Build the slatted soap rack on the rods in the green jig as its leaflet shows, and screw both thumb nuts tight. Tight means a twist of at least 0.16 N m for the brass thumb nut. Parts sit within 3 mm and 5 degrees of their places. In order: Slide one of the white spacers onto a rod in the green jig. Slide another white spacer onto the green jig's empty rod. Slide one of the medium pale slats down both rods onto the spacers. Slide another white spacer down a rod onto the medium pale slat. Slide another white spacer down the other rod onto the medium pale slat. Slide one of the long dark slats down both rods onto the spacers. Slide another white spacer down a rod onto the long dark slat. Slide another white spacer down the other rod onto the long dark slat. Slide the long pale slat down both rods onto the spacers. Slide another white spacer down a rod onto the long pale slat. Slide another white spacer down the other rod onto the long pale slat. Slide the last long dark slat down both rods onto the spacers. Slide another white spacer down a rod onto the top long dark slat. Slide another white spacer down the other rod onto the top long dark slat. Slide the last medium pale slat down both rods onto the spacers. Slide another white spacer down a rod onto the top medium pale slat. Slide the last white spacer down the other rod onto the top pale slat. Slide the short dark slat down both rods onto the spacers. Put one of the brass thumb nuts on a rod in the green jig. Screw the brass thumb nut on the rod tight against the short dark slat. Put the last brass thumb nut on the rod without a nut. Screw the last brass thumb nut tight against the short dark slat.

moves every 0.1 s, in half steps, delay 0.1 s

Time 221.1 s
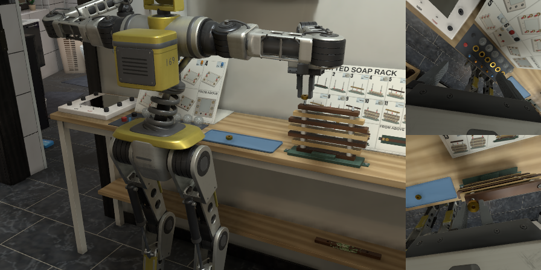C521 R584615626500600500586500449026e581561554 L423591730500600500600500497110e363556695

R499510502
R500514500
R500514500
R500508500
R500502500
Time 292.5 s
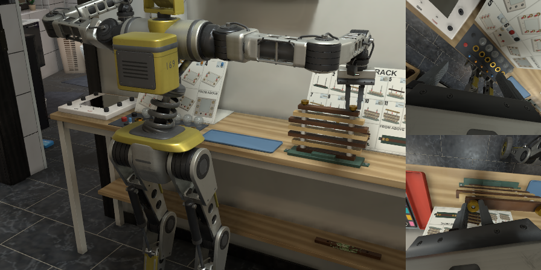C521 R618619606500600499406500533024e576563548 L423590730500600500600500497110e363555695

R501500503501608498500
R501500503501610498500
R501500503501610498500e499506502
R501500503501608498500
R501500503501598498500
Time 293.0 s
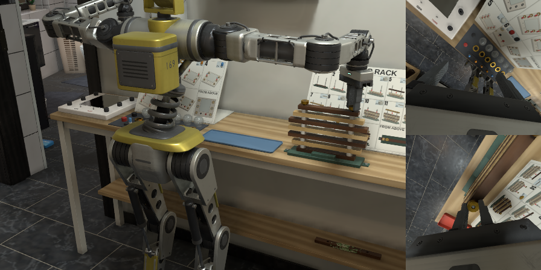C521 R618619606500600500479500598024e576563548 L423591730500600500600500497110e363555695

R501500503500588500500
R501500503500584500500
R501500503501578498500
R501500503500550500500
Re501506503
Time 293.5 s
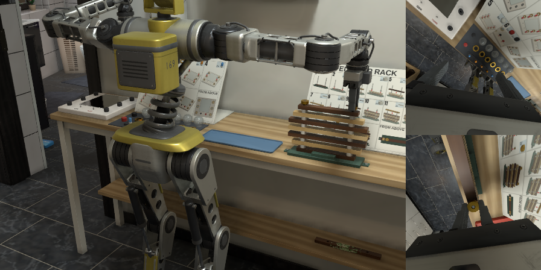C521 R618619606500600500562500578024e576562548 L423591730500600500600500497110e363555695

hold
hold
R501498503501528498500
R501498503501550498500
R501498503500536500500
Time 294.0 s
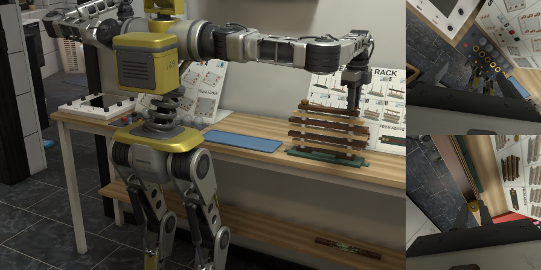C521 R618619606500600500575500567024e576563548 L423591730500600500600500497110e363555695

hold
hold
R501498503500528500500
R501498503500552500500
R501498503501538498500
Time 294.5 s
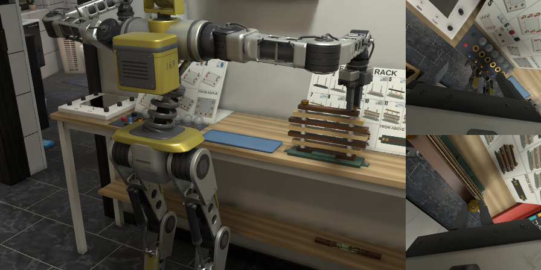C521 R618619606500600500588500547024e576563548 L423591730500600500600500497110e363555695

hold
hold
R501498503500526500500
R501498503500550500500
R501498503501538498500
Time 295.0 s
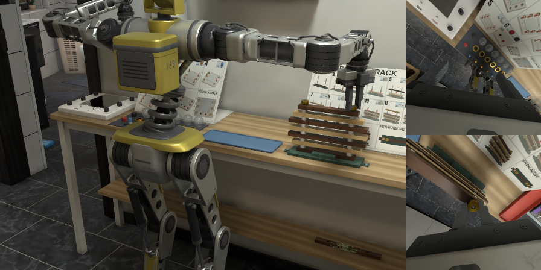C521 R618619606500600500597500524024e576562548 L423591730500600500600500497110e363555695

hold
R501498503500502500500
Re499508502
hold
hold
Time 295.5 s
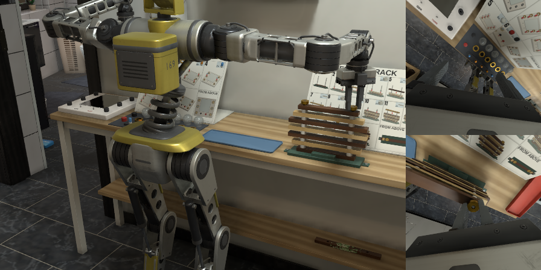C521 R618619606500600500599500513024e576563548 L423590730500600500600500497110e363555695

hold
R501498503500526500500
R501498503501550498500
R501498503501538498500
hold
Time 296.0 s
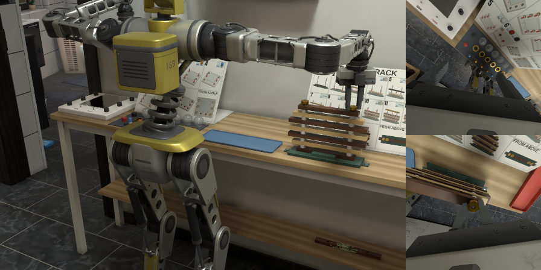C521 R618619606500600500600500495024e576563548 L423591730500600500600500497110e363555695

hold
R501498503500526500500
R501498503500550500500
R501498503501538498500
hold
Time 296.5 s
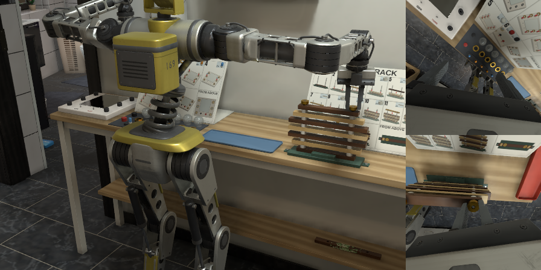C521 R618619606500600500595500467024e576563548 L423591730500600500600500497110e363555695

hold
R501498503500500500515
R501498503500500500508
hold
hold
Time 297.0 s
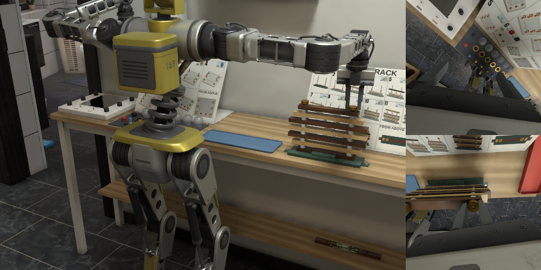C521 R618619606499600499594500465024e576563548 L423591730500600500600500497110e363555695

hold
hold
R501500498500492500500
R501500498500456500500
R498500499500418500500
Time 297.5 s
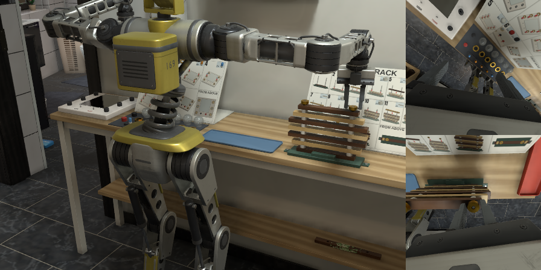C521 R618619606500600500598500479032e576563548 L423591730500600500600500497110e363555695

R498500499500400500500e499506502
R500502500500398500500
R500500500500398500500
R500500500500396500500
R500500500500396500500
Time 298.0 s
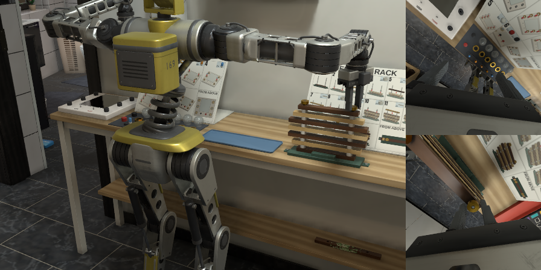C521 R618619606500600500579500561032e576563548 L423591730500600500600500497110e363555695

R500500500500398500500e499506502
R500500500500398500500
R500500500500396500500
R500500500499396502500
R500500500499398502500
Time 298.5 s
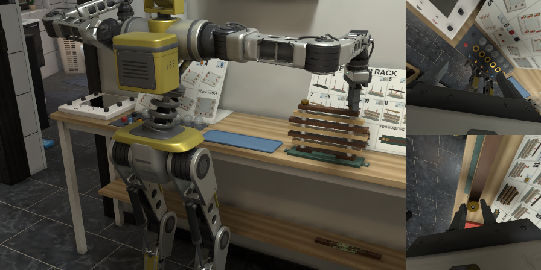C521 R618619606500600500493500600032e576563548 L423591730500600500600500497110e363555695

R500500500500398500500
R500500500500396500500e498502499
R500500500500396500500
R500500500500404500500
R500500500500442500500
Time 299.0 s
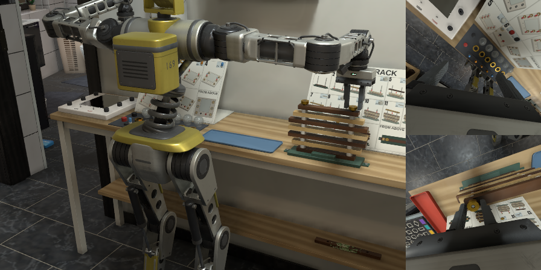C521 R618619606500600500414500550032e576563548 L423591730500600500600500497110e363555695

R500500500500480500500
hold
R500500500500500500488
hold
hold
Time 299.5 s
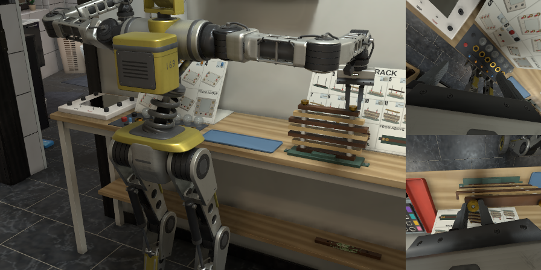C521 R618619606500600500406500535024e576562548 L423591730500600500600500497110e363555695

hold
R500500500500500500495
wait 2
R500500500500542500500e498504499
R500500500500576500500
R500500500500554500500
R500500500500518500500
hold
